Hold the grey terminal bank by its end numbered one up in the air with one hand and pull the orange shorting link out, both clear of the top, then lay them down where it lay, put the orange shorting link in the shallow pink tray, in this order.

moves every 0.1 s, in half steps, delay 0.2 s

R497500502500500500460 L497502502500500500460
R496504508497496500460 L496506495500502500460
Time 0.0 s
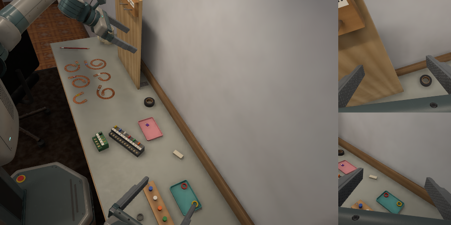C548 R517641311551535579585493448128e439687234 L476634474573561531533509406128e383608525

R490508524492490496460 L491512491500506503463
R484516543487482492460 L489526481499514506500
R479524562480474490460 L489538464500522510500
R477530574476468488478 L488550449499530513500
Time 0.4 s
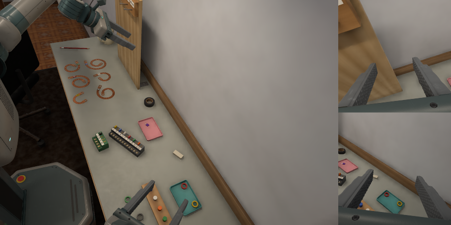C548 R516643315547537580588489454047e441686234 L476636472573562528528509404074e382608525

R475534578472464486500 L489556437499534516500
R475536578471462484500 L488560432499536516500
R473536576471462484500 L487562431497538517500
R473536576472462486500e559476527 L485562432497538517500
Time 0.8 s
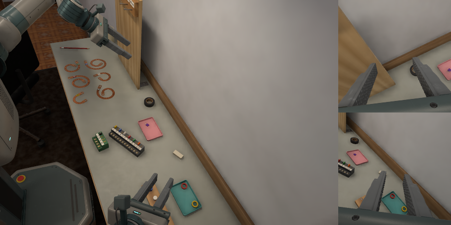C548 R512648328534547582594476475035e447681235 L474645462571569514509511401074e383611526

R473534576472462486500 L485562432497538517500
R475536578472462486500 L482564431499536516500
R475536578472462486500 L483566428498536514500
R475536578471462484500 L481570425498536514500
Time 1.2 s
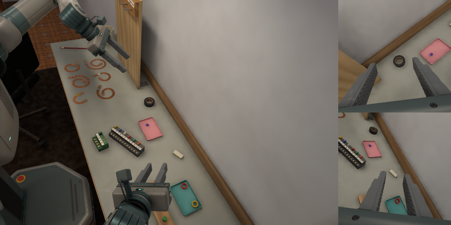C548 R508654341521557579594466500035e457677239 L472655450566575499488510401074e385614525

R475534578473462483500 L480574421496536515500
R475534578473462483500 L477578418497536517500
R475536578472462486500 L479578416498534514500
R476536576472462486500 L478580415499530513500e571530471
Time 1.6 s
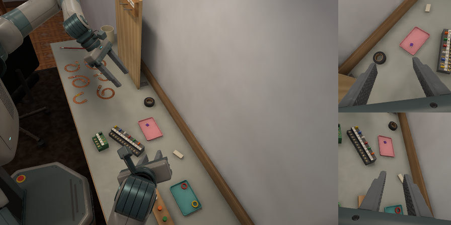C548 R505659352512567574589460523035e468674249 L470665439559580487470507405074e391619524

R477536574471462484500 L478580415498526511500e574532466
R477534574471462484500 L478580415498524511500
R477534574471462484500e561468584 L479580416498524511500
R477534574471462484500e559458581 L479578419499522508500
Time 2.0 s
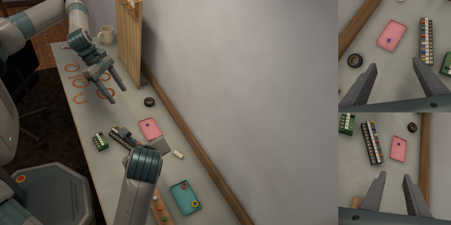C548 R501666365502579562576459550035e479671263 L466680423549584477453504412074e402624519

R478534572472464486500e555446569 L481576422499520508500
R481530563475468486500e546448560 L481564432497518507500
R485524551480474490500 L484550447499514506500
R489516533487482492500 L488532467
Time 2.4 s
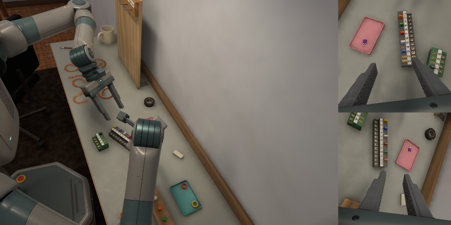C548 R498670376498586550562462569035e488664276 L464691412543586472444501417074e413632513

hold
hold
hold
R497500502
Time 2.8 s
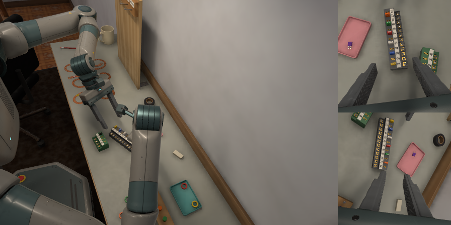C548 R497672380497589545555464575035e491661281 L463694408541587471441500419074e417635510

hold
hold
hold
R495502504
L497502502
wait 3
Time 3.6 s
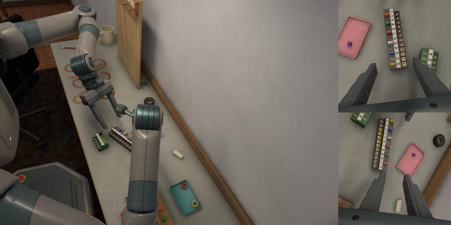C548 R497672380497589545555464575035e491661281 L463695408541587471441500419074e416635511

L499516491498502501484
L503532480
L514556472
L525574470
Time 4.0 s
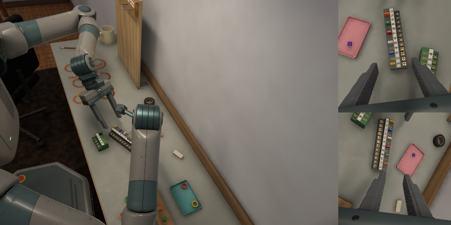C548 R497672380497589545555464575035e491661281 L463696407540587470441500419058e417637510

L528574474
L525562480
L515540487502500499500
hold
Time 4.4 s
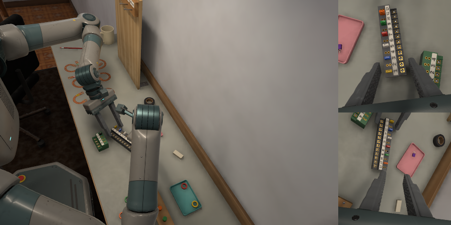C548 R497672380497589545555464575035e491661281 L467706403540587470440499420058e421645505

hold
L498502501
hold
L498500501500500500460
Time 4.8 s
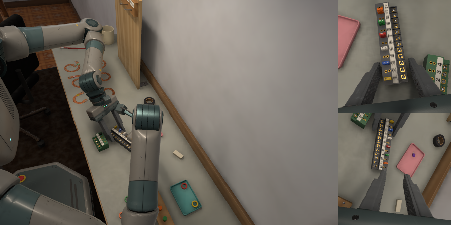C548 R497672380497589545555464575035e491661281 L469710401540587471440500420058e422647504

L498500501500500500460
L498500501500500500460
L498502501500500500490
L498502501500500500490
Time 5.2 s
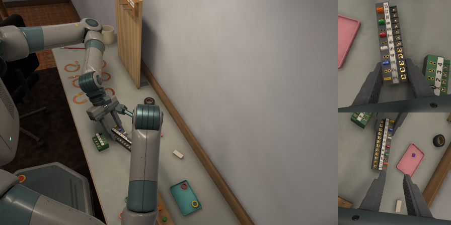C548 R497672380497589545555464575035e491661281 L469710401540587470440500420045e422647504

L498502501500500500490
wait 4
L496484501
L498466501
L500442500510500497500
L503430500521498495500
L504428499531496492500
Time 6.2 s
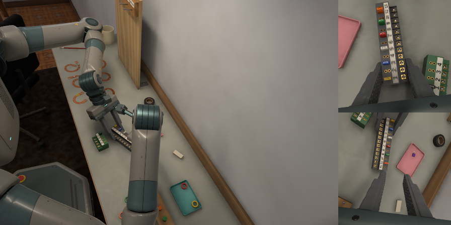C548 R497672380497589545555464575035e491661281 L469707401539587471440500420045e424643504

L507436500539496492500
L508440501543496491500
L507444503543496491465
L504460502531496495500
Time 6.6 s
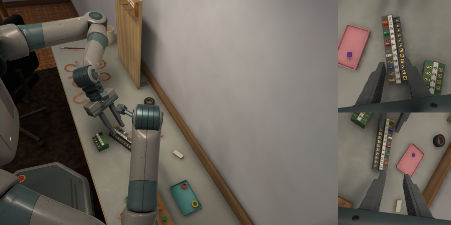C548 R497672380497589545555464575035e491661281 L470695401543589486442516420035e436630493

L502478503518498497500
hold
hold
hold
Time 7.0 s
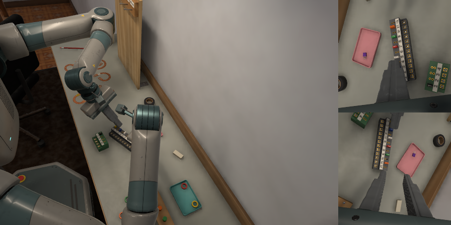C548 R497672380497589545555464575035e491661281 L471689401546589502444531423000e443622485

L496502501500500500540
L491502504494500502540
L484506509487500502540
L475510516476502505525
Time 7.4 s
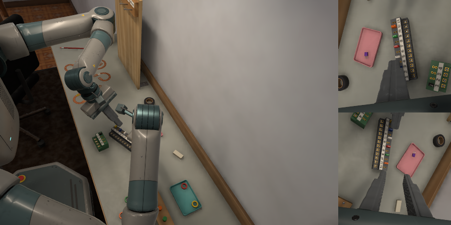C548 R497672380497589545555464575035e491661281 L471689402546589502444531423018e443622485

L464514521466502505500
L457516526460504507500
L457520526459504508500
L473536514465504506500
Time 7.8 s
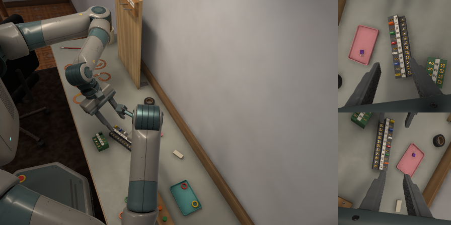C548 R497672380497589545555464575035e491661281 L467690404544589490443519420058e432628498

L494558499474502504500
L514576485
L528584477493500500500
L528574477
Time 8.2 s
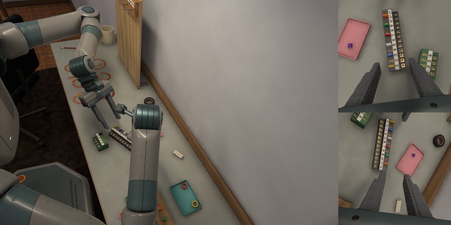C548 R497672380497589545555464575035e491661281 L464699405540587472441501419058e420638508

L523560481
L513538488
hold
hold
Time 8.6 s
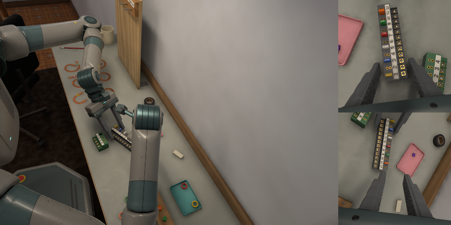C548 R497672380497589545555464575035e491661281 L468708402540587471441500419058e422646504

L498502501
hold
L498500501500500500460
L498500501500500500460
L498500501500500500460
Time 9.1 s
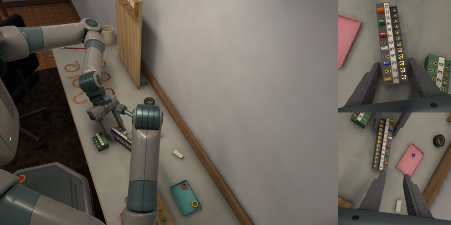C548 R497672380497589545555464575035e491661281 L469710402540587471441500419058e422647504

L498502501500500500490
L498502501500500500490
L497502502500500500490
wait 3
L497484500
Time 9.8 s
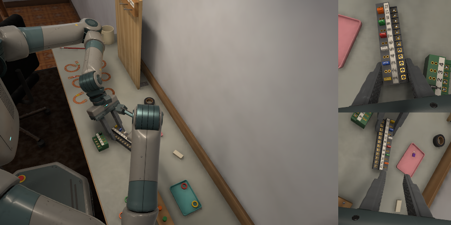C548 R497672380497589545555464575035e491661281 L469710402540587470441500419045e422647504

L498466501502500499500
L502442499510498497500
L502430499521498495500
L505426496531498492500
L506432498539498492500
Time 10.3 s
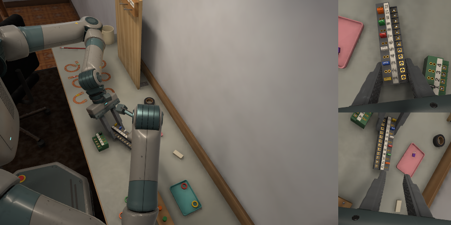C548 R497672380497589545555464575035e491661281 L469704402540588474441502419045e426640502

L507436500542496490500
L507440500542496490500
L506450501536498491500
L504462499525498494500
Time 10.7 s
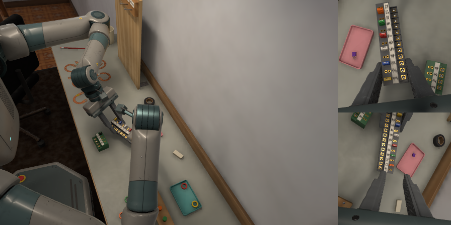C548 R497672380497589545555464575035e491661281 L471692402545589496443525421045e440626489

L501478502515500497500
L498490501
hold
L497498500500500497500
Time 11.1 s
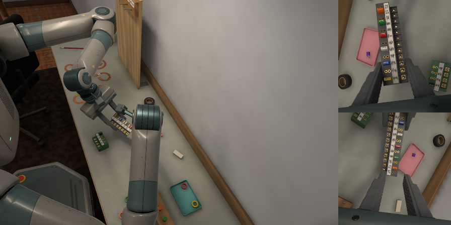C548 R497672380497589545555464575035e491661281 L471687402546588507444535425045e445620481

hold
L497500500
hold
R498508504500500500484
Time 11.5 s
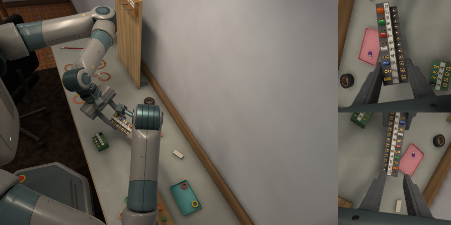C548 R497672380497589545555464575035e491661281 L471687401547588507445536425045e445619481

R497520510
R497534517
R496544522
R498546524500502500500
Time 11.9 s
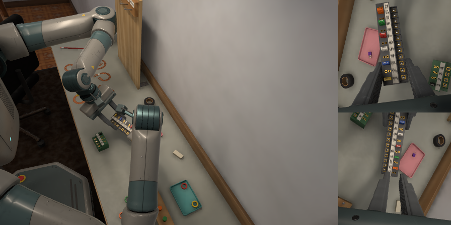C548 R497674381497589545555464575019e490663282 L471687401547588507445536425045e445619481

R496542522
R497534520
R496530515
R497524512
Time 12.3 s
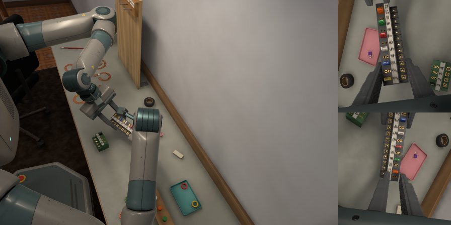C548 R497681384497589545556464575019e489667283 L471687402547588507445536425045e445619481

hold
hold
hold
R497500502500500500480
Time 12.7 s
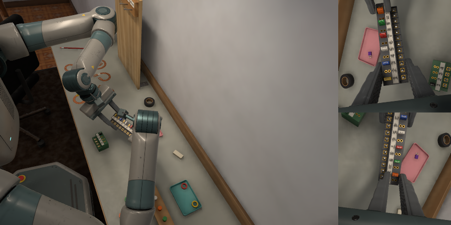C548 R497685386497589545556464575019e489669284 L471687402547588507445536425045e445619481

hold
hold
hold
hold
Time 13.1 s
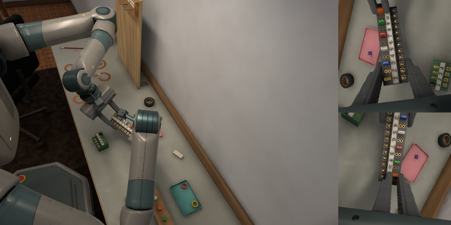C548 R497685386497589545556464575011e489668284 L471687402547588507445536425045e445619481

hold
R496498501507496507500
R496496501515492517500
R494494499520486528500
R493494500523484532500 L497500500499500498500
R493494500529482536500
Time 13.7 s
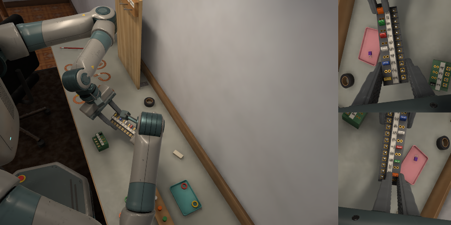C548 R497684386486585551556464575011e487670282 L471687401547588507445536425045e445619481

R493494500526484533500
R494492499517492520500
R497492500502500503500
R497490500492506489500
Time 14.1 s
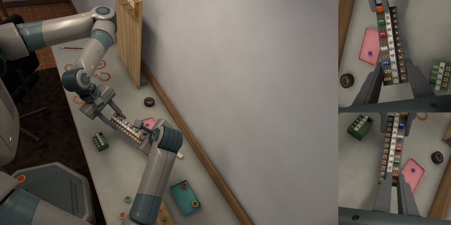C548 R496683386469575559556464575011e484675279 L471687401547588507445536425045e445619481

R496490498488508484500
R498490497488508484500
R498486494488508484500
R497478490488506484500
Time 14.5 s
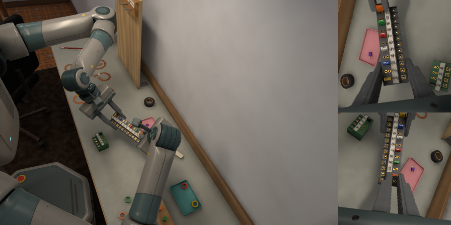C548 R496682385477579556556464574011e486672279 L471687402547588507445536425045e445619481

R495468486491506487500
R496472488493504490500
R497484492495502496500
hold
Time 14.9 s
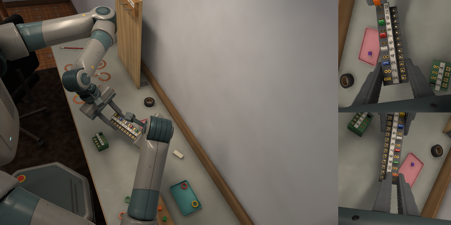C548 R496677383485584552556463575011e488667279 L471687401547588507445536425045e445619481

L498500501
hold
hold
R492504499501506502500 L496506501494500499500
R488510497501512504500 L496514501488500501500
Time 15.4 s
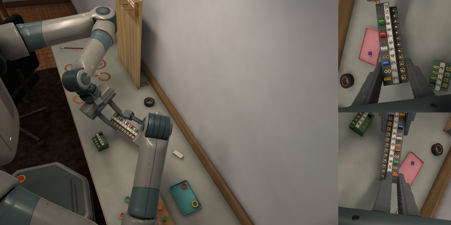C548 R496677383485585551556464575011e488666280 L471687402547588507445536425045e445619481

R481520494501524512500 L493528500480502502500
R478526494501532514500 L491538501472502506500
R474532492501538519500 L490546500465504506500
R473534490501542519500 L488548501462504505500
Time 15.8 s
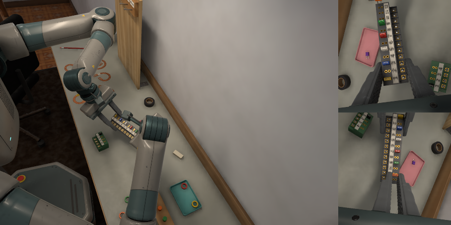C548 R494679382487584553565467568011e486669277 L471691401545589499444528422045e441625487

R472536488501542519500 L488550501460504507500
R471536487501542519500 L488552501462504505500
R471536487500542520500 L491558501469502505500
R472536488500542520500 L493564500480502502500
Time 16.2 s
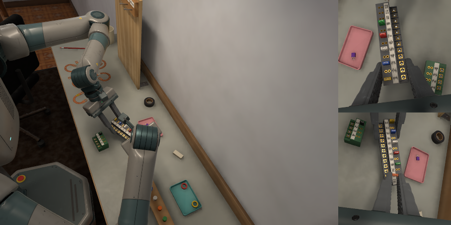C548 R490685380491582557583474550011e482674271 L469699401541589479441508420045e429637500

R473536487500544520500 L496558501488500501500
R472536488501544519500e465536476 L496544501
R471536487501544519500
R471536487501542519500
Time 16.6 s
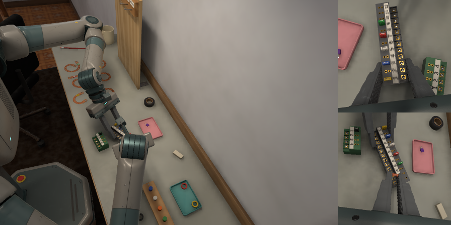C548 R487690378495581558594483531011e476679267 L469708401540587470440500420045e423646504

R473536487501542519500 L498504501
R473542487501540519500 L498504501500500500513
R479560491501532514500
R484578495500524510500
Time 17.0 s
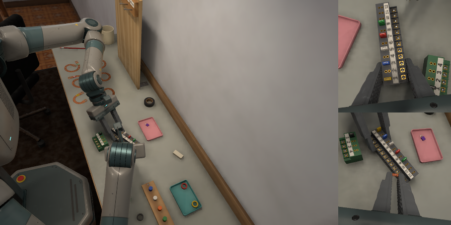C548 R482695376501581559600494507011e470684263 L469710401540587470441500420045e422647504

R490576497
R494560499
R497536500
hold
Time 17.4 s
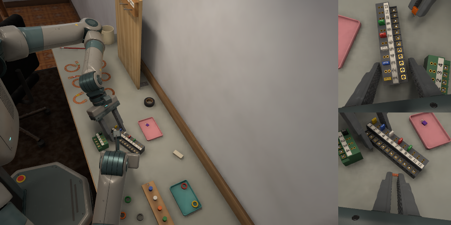C548 R480707375504581559600500494011e463690260 L469710401540587470441500420058e422647504

hold
R497502502500500500523
hold
hold
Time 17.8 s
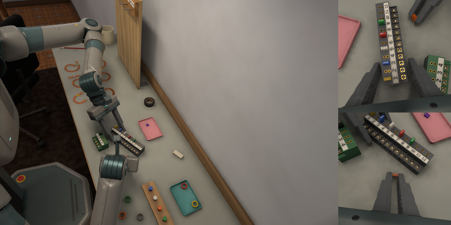C548 R480710374504581559600500494028e462691259 L469710401540587470441500420058e422647504

hold
hold
hold
R499502506498500501500 L497482500
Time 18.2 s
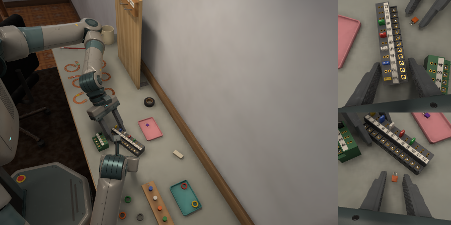C548 R480710375504581559600500494034e462691260 L469710401540587470441500420058e422647504

R501502509496500501500 L497462500e507478503
L498434501
R499502506497500500466 L498414501
L498396501
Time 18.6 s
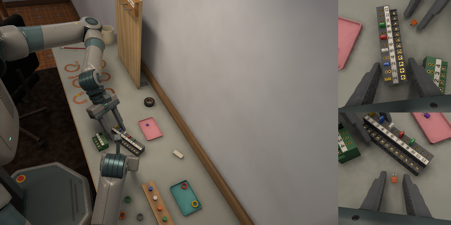C548 R480710376503582558600500494034e463691261 L469705401540587470441499420058e423644504

L497392500
L496406501
L497428502
L496458501
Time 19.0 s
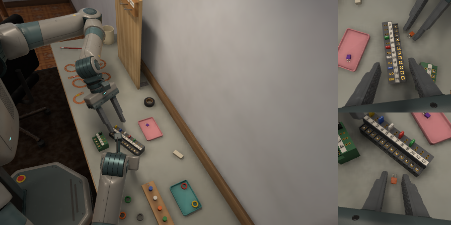C548 R480710376504582557600500494011e464691262 L469688401540587470441500419058e424631505

L498480501
L497494500
hold
hold
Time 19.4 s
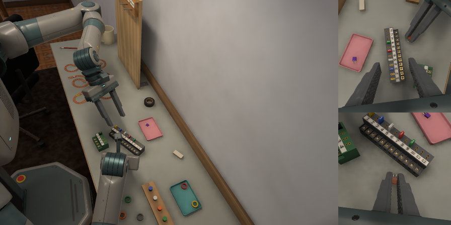C548 R480710376504582557600500494011e464691262 L469682401540587470441500420058e425627505

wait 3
R497484500
R498464501
R502434506
R506418515
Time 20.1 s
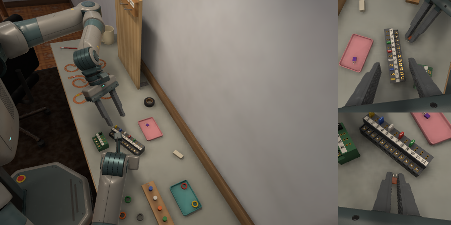C548 R480708376504582558600500493011e465691262 L469682401540587470441500420058e425627505

R524422540
R545442566500502500500
R562466589
R569486598500504500500
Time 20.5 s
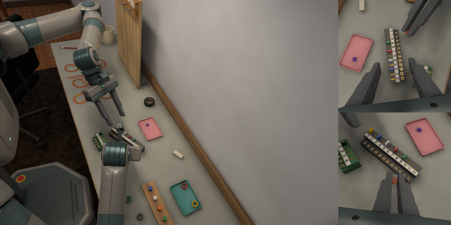C548 R484696381504582557600500493011e474686271 L469682401540587470441500420058e425627505

R571504602
R571518602
R569534598502504499500
R563544590500504497500
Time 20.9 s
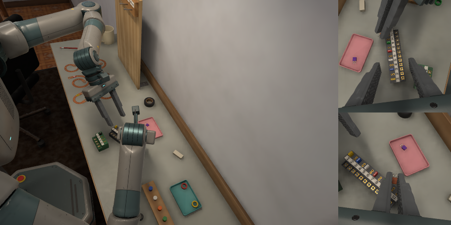C548 R497695399504582557600501492011e481684287 L469682401540587470441500420058e425627505

R550544572
R536536553500504497500
R521524532
hold
